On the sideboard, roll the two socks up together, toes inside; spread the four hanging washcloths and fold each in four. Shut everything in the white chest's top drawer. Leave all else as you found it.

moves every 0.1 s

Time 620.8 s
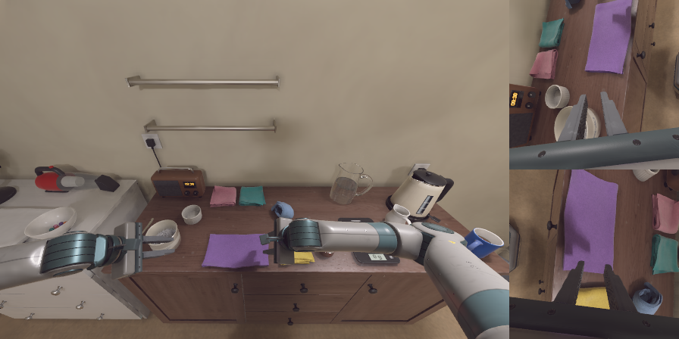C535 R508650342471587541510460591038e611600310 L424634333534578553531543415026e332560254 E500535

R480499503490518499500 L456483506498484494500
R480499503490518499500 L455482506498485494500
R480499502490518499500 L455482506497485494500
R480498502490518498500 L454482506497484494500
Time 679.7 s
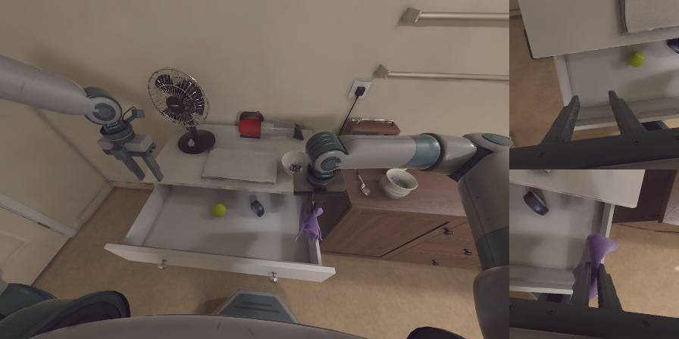C548 R545627319514599499599486491012e620561315 L407613346500600500600500490056e365490295 E505548

R495523492500500496504
R495524492499500496500
R495524492499500496500
R495524492500500496500
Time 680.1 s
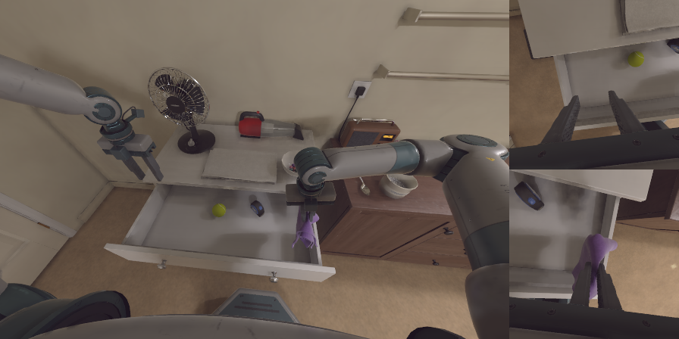C548 R543636317519598498598481491012e615565318 L407613346500600500600500490056e365490295 E505548

R495524492500500496500
R496524492500500496500
R496524493500500496500
R497525495500500496500
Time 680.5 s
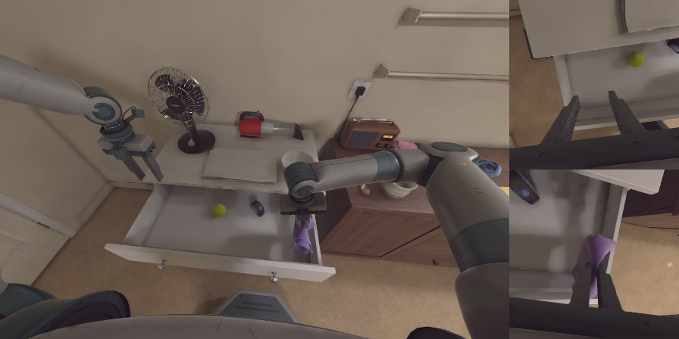C548 R541645314524597497597476491012e609572319 L407613346500600500600500490056e365490295 E505548

R498525498500500495500
R499525498500500495500
R498525499500500495500e483513504
R494523499500500494500e476507509
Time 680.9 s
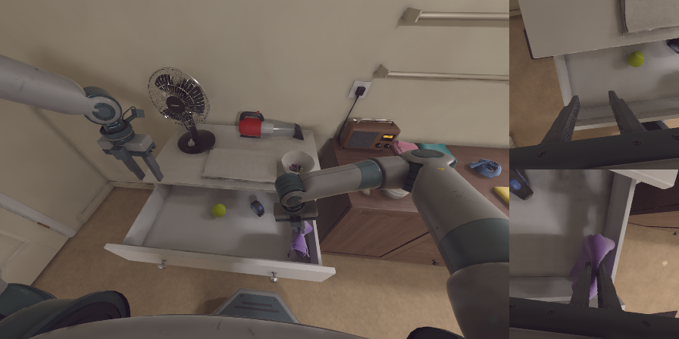C548 R540655314529596497595471491012e604578320 L407613346500600500600500490056e365490295 E505548

R490521500500500494500e469499514
R486518501500500494500e466501514
R483517501500500495500e466506511
R482517500500500496500
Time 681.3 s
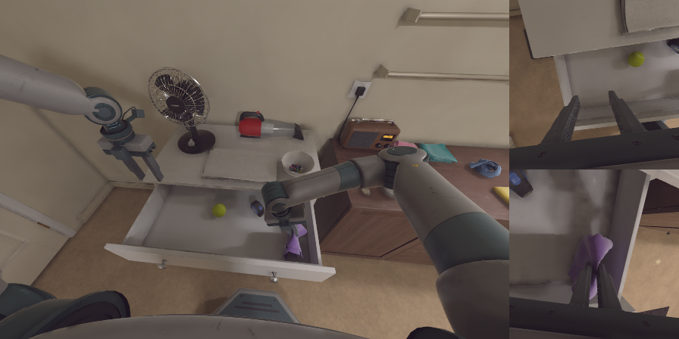C548 R535662314536593497593464491012e593579325 L407613346500600500600500490056e365490295 E505548

R482517500500500496500
R482517501500500497500
R482516501500500497500
R482517501
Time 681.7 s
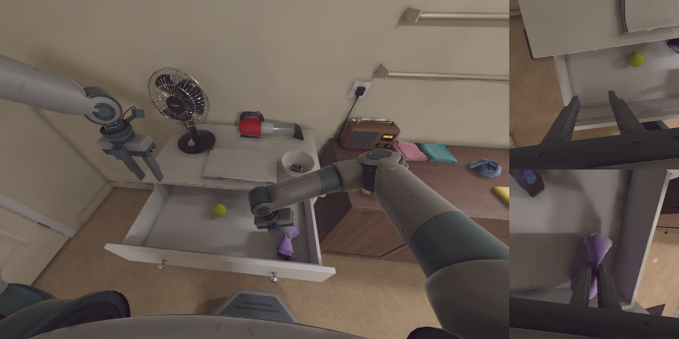C548 R528669315540591496591459491012e582584327 L407613346500600500600500490056e365490295 E505548

R481517501500499498500
R481517501
R481517500
R481517501
